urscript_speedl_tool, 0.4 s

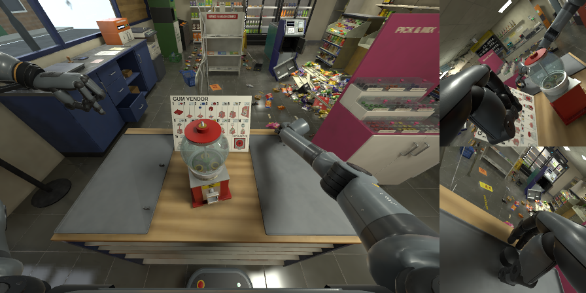R 373 599 667, 3 99 16, 19 -17 97, 44, tips 17 16 124, 26 77 125, 6 77 124, -13 40 67. L -362 242 389, 40 91 9, -89 41 -19, 0, tips 24 -44 81, 23 -47 124, 6 -44 75, -13 -41 67. Base. Head 0 46. Camera 625, 0 72 70, 100 0 0

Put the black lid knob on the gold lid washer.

speedl(in_tool([0.000, 0.000, 0.000, 0.00, 0.00, 0.00]), a=5) # right
rq_move(181) # right
set_thumb([0.000, 0.011, 0.000]) # right
set_index([-0.003, -0.018, 0.000]) # right
set_middle([0.000, -0.017, 0.000]) # right
set_ring([0.000, 0.000, 0.000]) # right
speedl(in_tool([0.000, 0.000, 0.000, 0.00, 0.00, 0.00]), a=5) # left
rq_move(255) # left
set_thumb([0.000, 0.000, 0.000]) # left
set_index([0.000, 0.000, 0.000]) # left
set_middle([0.000, 0.000, 0.000]) # left
set_ring([0.000, 0.000, 0.000]) # left
set_base([0.000, 0.000, 0.000])
set_head([0.00, 0.00])
